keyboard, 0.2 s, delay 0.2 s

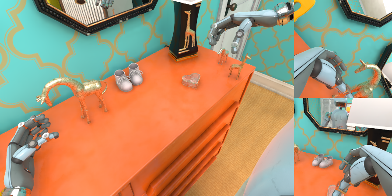R 244 309 567, -42 82 -38, -74 -8 66, 64, tips 16 49 128, 25 129 127, 7 129 128, -12 130 123, -28 132 107. L -309 390 303, 71 -14 69, 70 -3 -72, 70, tips 16 -46 128, 25 -132 127, 6 -132 127, -11 -133 123, -27 -136 106. Camera 1358, -5 69 72, 100 7 0

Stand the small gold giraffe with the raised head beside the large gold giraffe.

R> d43 f14 w15 i2 j2 L> d7 r5 s17
